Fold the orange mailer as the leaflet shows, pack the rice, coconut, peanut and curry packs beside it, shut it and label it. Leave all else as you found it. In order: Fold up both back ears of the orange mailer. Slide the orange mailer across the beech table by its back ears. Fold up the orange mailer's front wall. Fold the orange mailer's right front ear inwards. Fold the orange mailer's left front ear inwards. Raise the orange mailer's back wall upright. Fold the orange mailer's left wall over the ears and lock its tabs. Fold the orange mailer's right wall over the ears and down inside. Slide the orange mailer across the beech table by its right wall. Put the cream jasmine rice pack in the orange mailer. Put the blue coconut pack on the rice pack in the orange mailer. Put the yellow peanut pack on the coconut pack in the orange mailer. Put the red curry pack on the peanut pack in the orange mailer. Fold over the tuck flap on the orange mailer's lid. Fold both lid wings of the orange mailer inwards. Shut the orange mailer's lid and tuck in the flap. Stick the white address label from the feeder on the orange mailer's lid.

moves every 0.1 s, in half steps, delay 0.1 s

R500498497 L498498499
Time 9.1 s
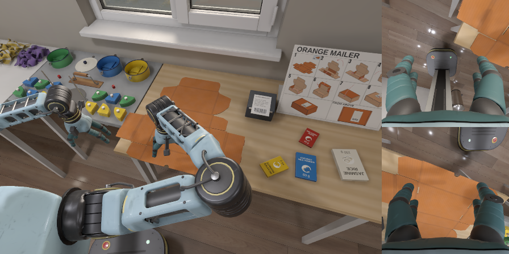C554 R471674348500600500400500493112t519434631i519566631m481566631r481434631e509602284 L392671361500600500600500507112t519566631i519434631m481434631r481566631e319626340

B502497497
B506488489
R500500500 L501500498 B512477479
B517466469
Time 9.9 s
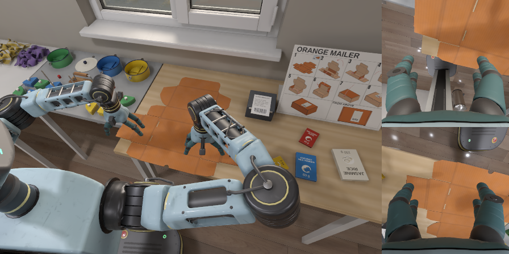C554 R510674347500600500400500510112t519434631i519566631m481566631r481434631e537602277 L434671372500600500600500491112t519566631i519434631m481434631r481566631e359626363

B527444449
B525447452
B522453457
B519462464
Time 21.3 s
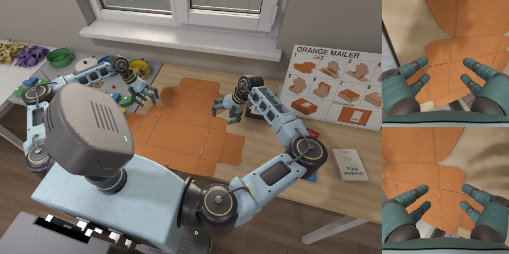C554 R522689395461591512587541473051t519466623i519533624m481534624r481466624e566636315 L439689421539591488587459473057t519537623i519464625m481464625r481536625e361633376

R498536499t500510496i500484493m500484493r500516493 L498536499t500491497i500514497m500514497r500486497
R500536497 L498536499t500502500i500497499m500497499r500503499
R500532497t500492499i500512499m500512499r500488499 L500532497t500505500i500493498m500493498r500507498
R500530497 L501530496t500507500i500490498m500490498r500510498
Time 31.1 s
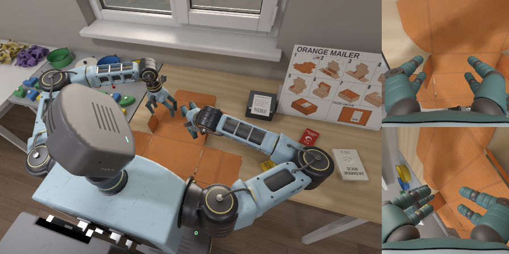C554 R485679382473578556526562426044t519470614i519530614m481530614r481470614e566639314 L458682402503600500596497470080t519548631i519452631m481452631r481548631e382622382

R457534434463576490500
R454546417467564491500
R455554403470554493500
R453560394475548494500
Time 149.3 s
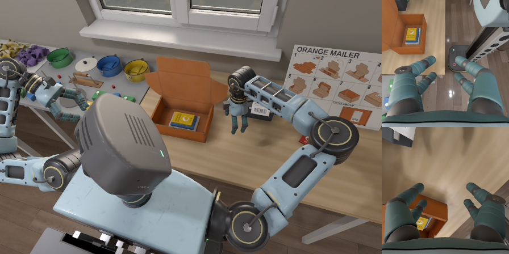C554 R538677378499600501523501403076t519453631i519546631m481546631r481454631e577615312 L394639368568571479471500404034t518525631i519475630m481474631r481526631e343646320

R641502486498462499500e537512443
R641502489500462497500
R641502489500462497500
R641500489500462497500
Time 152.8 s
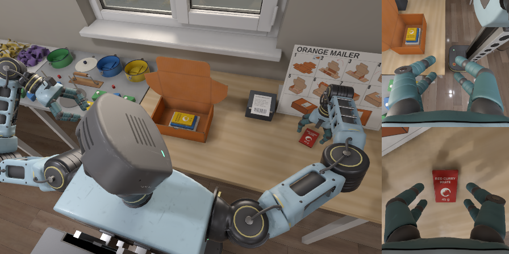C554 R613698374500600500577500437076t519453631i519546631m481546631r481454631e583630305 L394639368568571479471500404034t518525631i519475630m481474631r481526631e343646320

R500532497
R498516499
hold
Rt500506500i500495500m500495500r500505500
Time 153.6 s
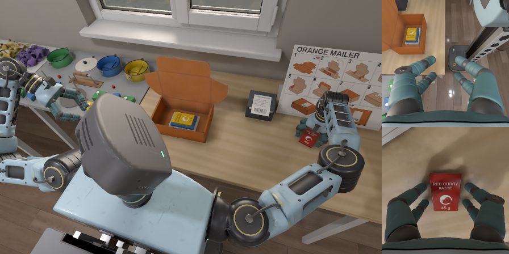C554 R613703374500600500577500437066t519460631i519542631m481543631r481458631e583632305 L394639368568571479471500404034t518525631i519475630m481474631r481526631e343646320

Rt500506500i500495500m500495500r500505500
Rt500505500i500495500m500495500r500505500
Rt500505500i500495500m500495500r500505500
Rt500505500i500495500m500495500r500505500
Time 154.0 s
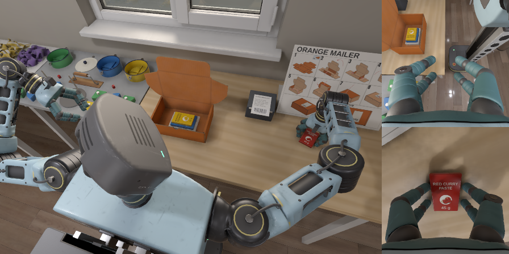C554 R613703374500600500577500437055t519466631i519538631m481538631r481463631e583632305 L394639368568571479471500404034t518525631i519475630m481474631r481526631e343646320

Rt500505500i500495500m500495500r500505500
Rt500499500i500499500m500495500r500505500
Ri500501500m500500499r500505500
Rm500501500r500505500
Rt500507499i500492499m500492499r500508499
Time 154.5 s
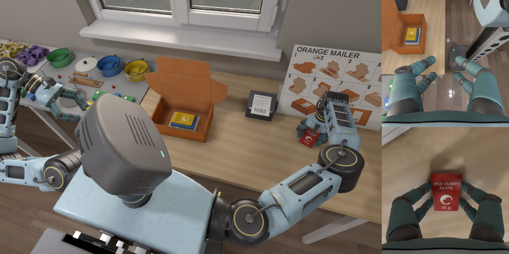C554 R613703374500600500577500437054t519467631i519537631m481536631r481467631e583632305 L394639368568571479471500404034t518525631i519475630m481474631r481526631e343646320

Rt500513498i500481497m500481497r500517496
Rt500517496i500474494m500474494r500524493
hold
Rr500523494
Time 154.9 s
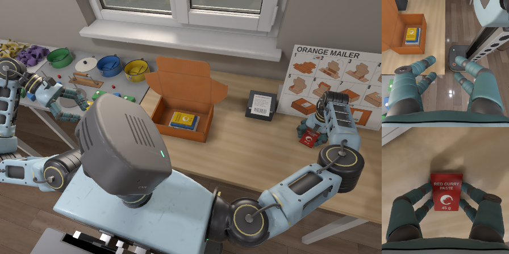C554 R613703374500600500577500437049t519470630i519535631m481535631r481469631e583632305 L394639368568571479471500404034t518525631i519475630m481474631r481526631e343646320

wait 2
R501470498
R500438497500502500500
R494400498500506500500
R482384497500512500500
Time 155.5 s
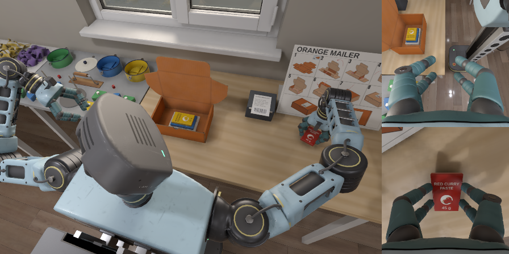C554 R613695374500600500577500436049t519470630i519535631m481535631r481470631e583628304 L394639368568571479471500404034t518525631i519475630m481474631r481526631e343646320

R456390500500522500500
R427408501500528500500
R397438502499532502500e504468481
R379464503499534502500e501472488
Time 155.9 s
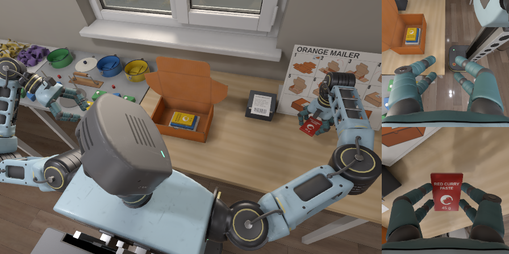C554 R602679375501600501567500425049t519470630i519535631m481535631r481470631e585622300 L394639368568571479471500404034t518525631i519475630m481474631r481526631e343646320

R367484502499534502500
R362494503499534502500
R359498504499534502500
R360500505499534502500
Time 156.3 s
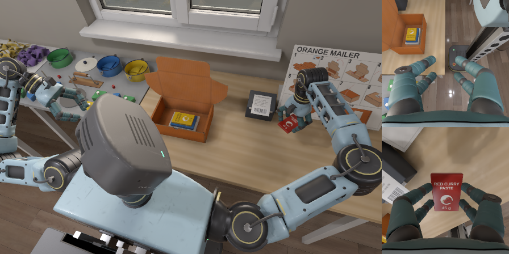C554 R580677376501600500550500414049t519470630i519535631m481535631r481470631e584619299 L394639368568571479470500404034t518525631i519475630m481474631r481526631e343646320

R362500503500534503500
R362500503500534503500
R360500502500534503500e474482543
R359500504499534502500
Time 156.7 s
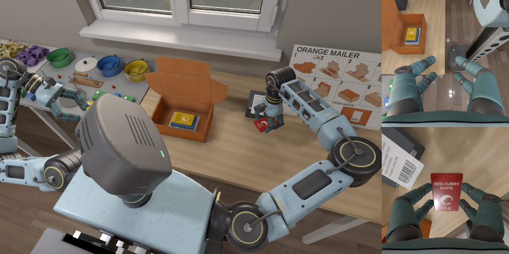C554 R557677377501600500532500405049t519470630i519535631m481535631r481470631e581617305 L394639368568571479471500404034t518525631i519475630m481474631r481526631e343646320

R360500505499534502500
R361500508500534503500
R363500514500534503500
R365500523500534503500
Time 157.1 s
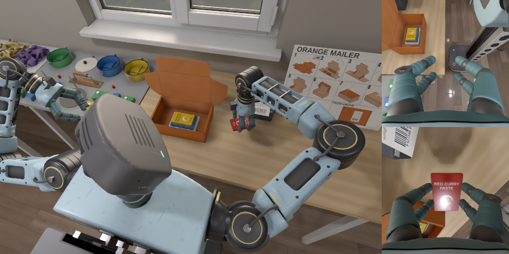C554 R533677379501600500512500401049t519470630i519535631m481535631r481470631e574614315 L394639368568571479471500404034t518525631i519475630m481474631r481526631e343646320

R366500534500534503500
R369500541500534503500e410488576
R373500549502534501500e399492575
R375500553502534501500
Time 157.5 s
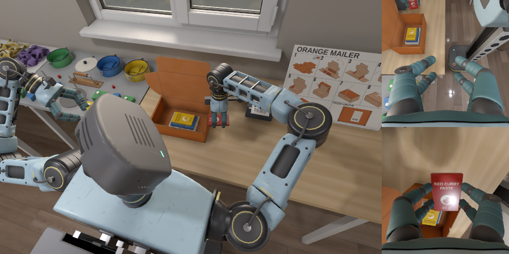C554 R511677386501600499492499400049t519470630i519535631m481535631r481470631e560612328 L394639368568571479471500404034t518525631i519475630m481474631r481526631e343646320

R376500555502532501500
R376504555502530501500
R375510553502522501500
R381520547
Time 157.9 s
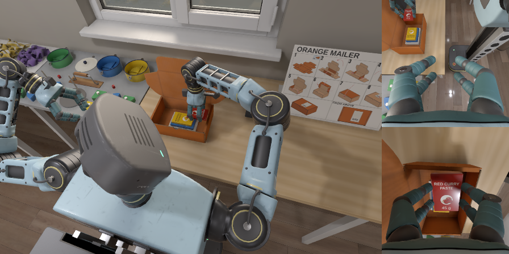C554 R490678396501600499475499403049t519470630i519535631m481535631r481470631e539615338 L394639368567571479471500404034t518525631i519475630m481474631r481526631e343646320

R414546534503506502500
R453568517
R484572505
R500560500
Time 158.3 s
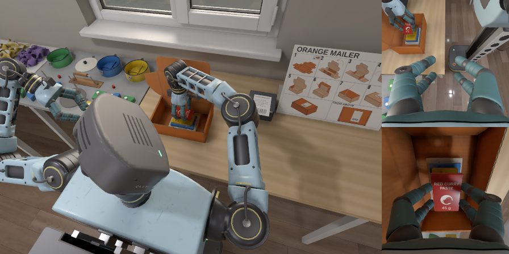C554 R479687400500600499472499404049t519470630i519535631m481535631r481470631e527621342 L394639368568571479471500404034t518525631i519475630m481474631r481526631e343646320

R501538498
hold
hold
hold
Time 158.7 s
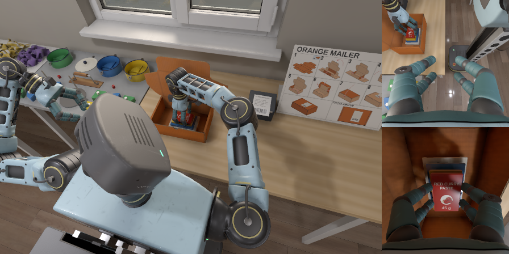C554 R478692400500600500472500404049t519470630i519535631m481535631r481470631e527624342 L394639368568571479471500404034t518525631i519475630m481474631r481526631e343646320

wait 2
R502498497
Rt500507499i500487498m500487498r500512498
Rt500499500i500499500m500499500r500499500
Rt500498500i500502500m500502500r500498500
Rt500496500i500504500m500504500r500496500
Rt500491500i500508500m500508500r500491500
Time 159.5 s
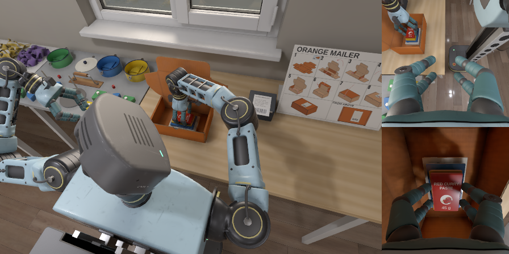C554 R479692400500600500472500404054t519467630i519537631m481537631r481467631e527624342 L394639368568571479471500404034t518525631i519475630m481474631r481526631e343646320

Rt500491500i500508500m500508500
Rt500494500i500503500m500503500r500494500
Ri500499500m500499500
R504482495t500513500i500488500m500488500r500512500
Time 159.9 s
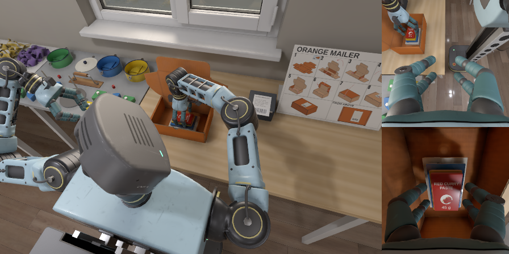C554 R479692400500600500472500404068t519459630i519543631m481543631r481459631e527624342 L394639368568571479471500404034t518525631i519475630m481474631r481526631e343646320

R508450493i500488500m500487500
R517422487t500512500i500488500m500488500r500512500
R525408479i500490500m500494500r500505500
R533408475t500503500i500495500m500495500r500505500
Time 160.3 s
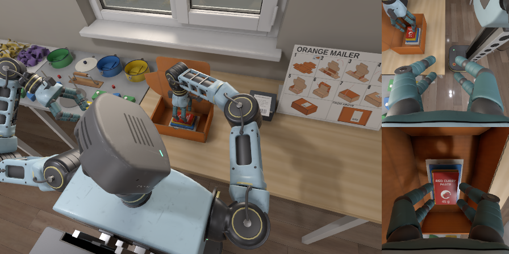C554 R481681399500600500472500404041t519472631i519530631m481530631r481471631e531618341 L394639368568571479471500404034t518525631i519475630m481474631r481526631e343646320

R536412472t500499500i500499500m500499500r500501500
R532430476t500507499i500490498m500489498r500511498
R520452483t500501500i500498500m500497500r500501500
R511474491t500507498i500488497m500488497r500512497
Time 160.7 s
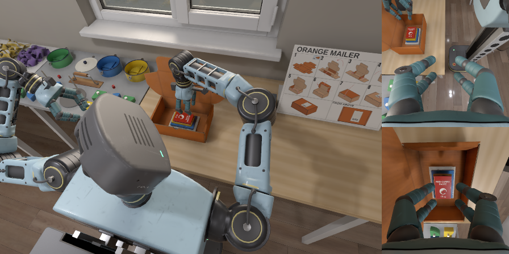C554 R486669395500600501472501404031t519476630i519524630m481524630r481477630e537611338 L394639368568571479471500404034t518525631i519475630m481474631r481526631e343646320

Rt500498501i500502501m500502501r500497501
hold
R502498497
hold
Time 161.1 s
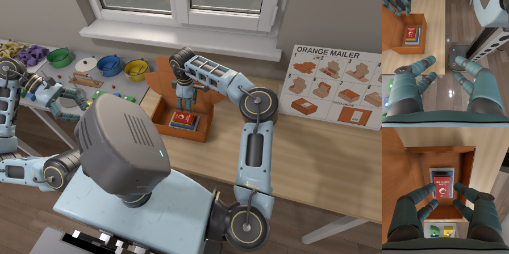C554 R486668395500600500472500404033t519475631i519524631m481524631r481476631e537611337 L394639368568571479471500404034t518525631i519475630m481474631r481526631e343646320

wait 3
R502498497
hold
hold
B497503501
R502500497 B489513503
B480525506
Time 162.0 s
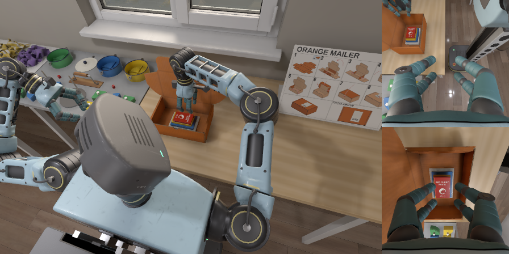C554 R486668395500600500473500404034t519475631i519525631m481525631r481475631e534610337 L393639368567571479471500404034t518525631i519475630m481474631r481526631e340646318

Li500500501 B474531508
B474530508
B481522506
B492510503
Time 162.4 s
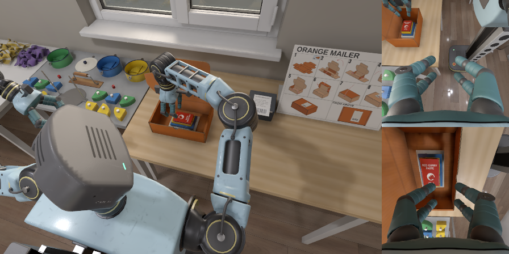C554 R466667388501600500475500403034t519475631i519525631m481525631r481475631e519611332 L374639359569570481473501404035t518525631i519474631m481474631r481526631e325646309

hold
hold
hold
hold
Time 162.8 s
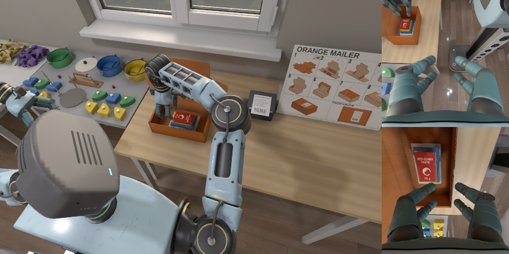C554 R467668389499600500475500403034t519475631i519525631m481525631r481475631e519611332 L375639359568571481473500404035t518525631i519475631m481474631r481526631e324646309

hold
hold
hold
hold
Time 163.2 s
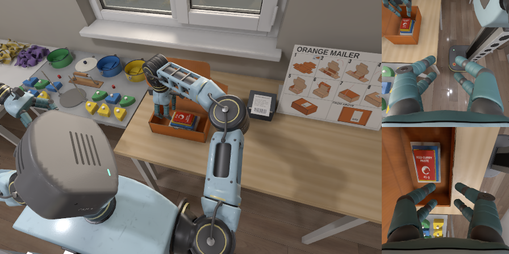C554 R465668388500600500475500403034t519475631i519525631m481525631r481475631e518611332 L374639359568571481473500404035t518525631i519475631m481474631r481526631e324646309

hold
hold
R537474507504500515500
R576448518508502530500 L506500502
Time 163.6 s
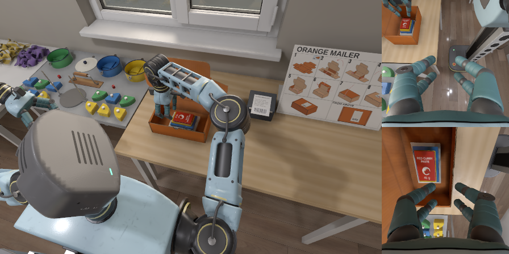C554 R466668388500600500475500403034t519475631i519525631m481525631r481475631e520610332 L374639359568571481473500404035t518525631i519475631m481474631r481526631e324646309

R606430525512504541500 L525502530
R613424528513504544500 L547506561
R612426527513502547500 L559508585
R607428526513502549500 L561512596
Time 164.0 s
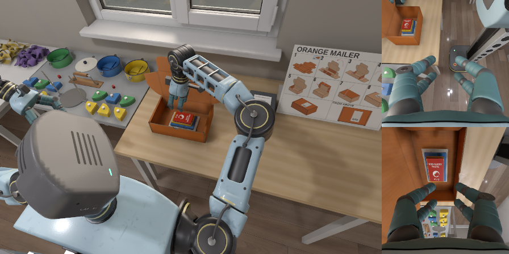C554 R482656393477597507473500404034t519475631i519525631m481525631r481475631e538611324 L378639365568571481473500404034t518525631i519475631m481474631r481526631e324640315

R601434517514502555500 L563512598
R595438505517500562500 L565512597
R591442497519500569500 L565512597
R590444499519500569500 L567512598
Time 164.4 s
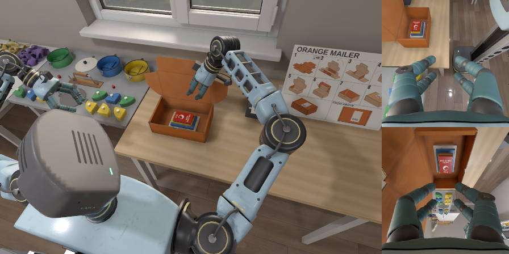C554 R498645396447583515473500404034t519475631i519525631m481525631r481475631e552618315 L389642382568571480472499404034t518525631i519475631m481474631r481526631e328628327

R585448512517500565500 L565512597e550436581
R578452532516500559500 L565512597e560438581
R567460554513500549500 L559512592e564452579
R559464568511500540500 L555510587e566470575
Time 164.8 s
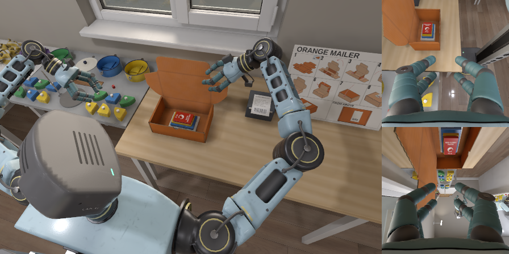C554 R512635399421556523473500404034t519475631i519525631m481525631r481475631e555625314 L400644399568571479472499404034t518525631i519475631m481474631r481526631e337617341

R541474559507500528500 L553510583
R518486536 L554510582
R503494512 L547508569
L534504545
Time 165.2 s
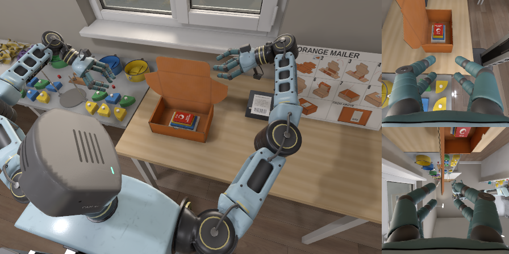C554 R518631408413543524473500404034t519475631i519525631m481525631r481475631e546623322 L408646412568571480472499404034t518525631i519475631m481474631r481526631e346615350

L521502523
L509500509
hold
hold
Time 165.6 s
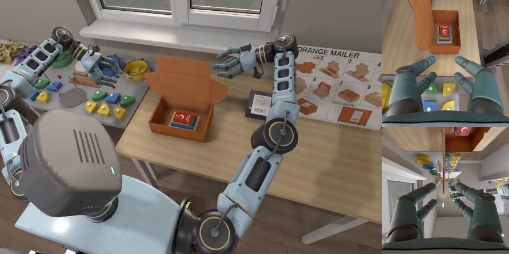C554 R519631409413543525473500404034t519475631i519525631m481525631r481475631e545623323 L412646418568571481473500404034t518525631i519475631m481474631r481526631e353615355

hold
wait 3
L501498496
R498500493 L502496497
hold
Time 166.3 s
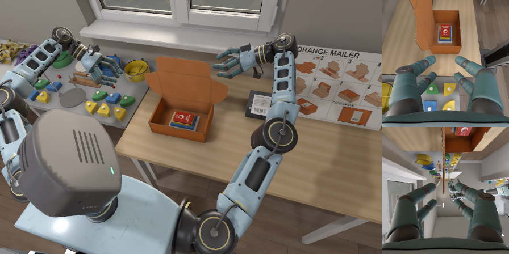C554 R518631409413543525473500404034t519475631i519525631m481525631r481475631e545623323 L412646418568571481473500404034t518525631i519475631m481474631r481526631e352615355

hold
hold
hold
R472512507499500502500
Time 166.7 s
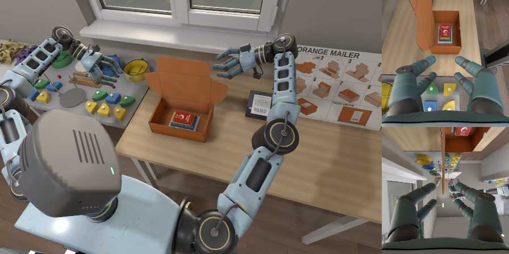C554 R518631409413543525473500404034t519475631i519525631m481525631r481475631e546623322 L412646418568571481473500404034t518525631i519475631m481474631r481526631e353614355

R448524517496500502500t500505500i500495500m500495500r500505500
R435530522
R439530520t500505500i500494500m500495500r500505500 L500500497
R446526513497500500500t500505500i500494500m500495500r500505500
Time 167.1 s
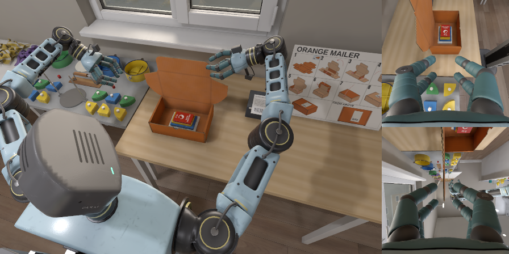C554 R509635412413542524473498404025t519479631i519521631m481521631r481479631e543626325 L412646418568571481473500404034t518525631i519475631m481474631r481526631e353614355

R457520508t500505500i500495500m500495500r500505500
R470512503t500505500i500494500m500495500r500505500
Rt500505500i500494500m500495500r500505500
Rt500505500i500494500m500495500r500505500
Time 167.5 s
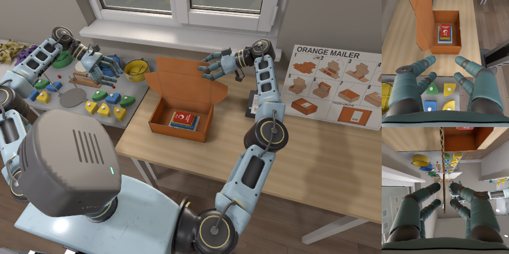C554 R503638414413543523473497404013t519485631i519515631m481516631r481484631e541627326 L412646418568571481473500404034t518525631i519475631m481474631r481526631e352614355

Rt500505500i500494500m500495500r500505500
Rt500505500i500494500m500495500r500505500
Rt500505500i500494500m500495500r500505500
Rt500505500i500495500m500495500r500505500
